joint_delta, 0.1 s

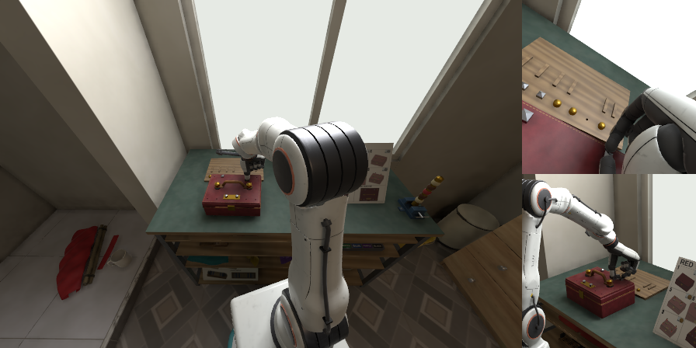R joints -2 12 110 -36 36 39, 652 -3 102, -7 5 -100, 90 -42 -9, 0, tips 24 50 155, 26 80 157, 9 63 90, -14 61 79, -32 59 72. Torso joints 495. Base. Camera 21 132 708, 70 -22 -68, -30 -95 0

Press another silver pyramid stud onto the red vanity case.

R500500500501501499503t500498500i500503500m500500501r499500500l501500500 B500500500
